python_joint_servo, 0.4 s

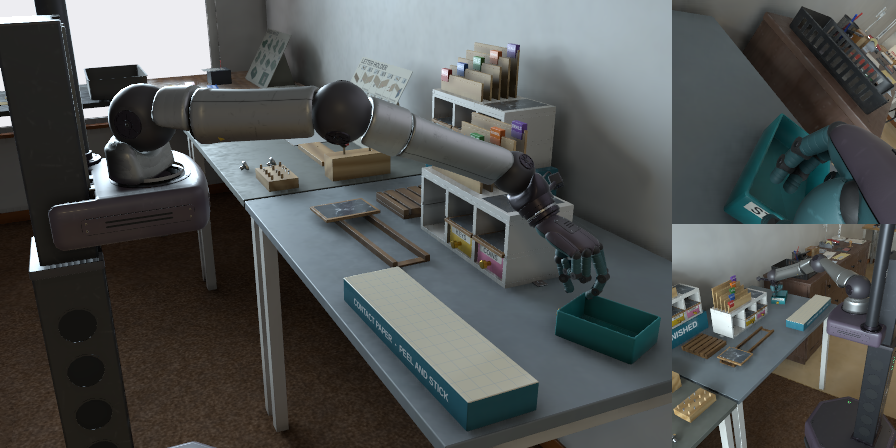R joints 34 87 47 39 77 -54 -92, 744 -342 68, 6 -13 -99, 41 -90 14, 26, tips 15 27 125, 24 67 125, 6 67 126, -10 40 66, -21 39 60. Torso joints 715. Base. Camera -43 -1217 630, 33 87 -36, 93 -36 -3
arm.servo_j([0.598, 1.522, 0.824, 0.685, 1.345, -0.948, -1.608])
arm.gripper.move(0.026)
arm.move_thumb(0.015, 0.027, 0.125)
arm.move_index(0.024, 0.067, 0.125)
arm.move_middle(0.006, 0.067, 0.126)
arm.move_ring(-0.010, 0.040, 0.066)
arm.move_little(-0.021, 0.039, 0.060)
torso.move(0.715)
base.move(0.000, 0.000, 0.000)

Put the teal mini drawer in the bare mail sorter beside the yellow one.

arm.servo_j([0.582, 1.572, 0.808, 0.651, 1.328, -0.923, -1.580])
arm.move_thumb(0.015, 0.026, 0.125)
arm.move_index(0.023, 0.067, 0.126)
arm.move_middle(0.006, 0.067, 0.125)
